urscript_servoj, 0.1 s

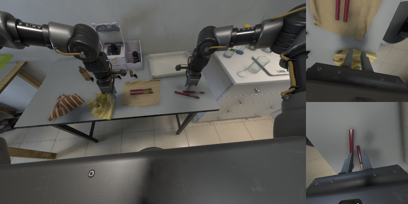R joints 103 33 -117 103 -68 6 76, 523 -259 59, 0 0 -100, 99 -13 0, 25. L joints 109 24 -115 114 -68 9 88, 477 180 98, 1 1 -100, -100 -1 -1, 24. Torso joints 626. Base. Head -5 58. Camera 119 -7 558, 53 -5 -85, -9 -100 0
servoj([1.8055, 0.5745, -2.0413, 1.7976, -1.1923, 0.1127, 1.3293]) # right
rq_move(198) # right
servoj([1.9026, 0.4266, -2.0079, 1.9936, -1.1857, 0.1507, 1.5389]) # left
rq_move(200) # left
set_torso([0.626])
set_base([0.000, 0.000, 0.0000])
set_head([-0.0890, 1.0106])

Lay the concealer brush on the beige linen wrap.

servoj([1.8069, 0.6535, -2.0893, 1.7913, -1.1721, 0.0966, 1.2572]) # right
servoj([1.9007, 0.4267, -2.0091, 1.9926, -1.1850, 0.1488, 1.5377]) # left
set_torso([0.627])
set_base([0.000, 0.000, 0.0001])
set_head([-0.0903, 1.0100])
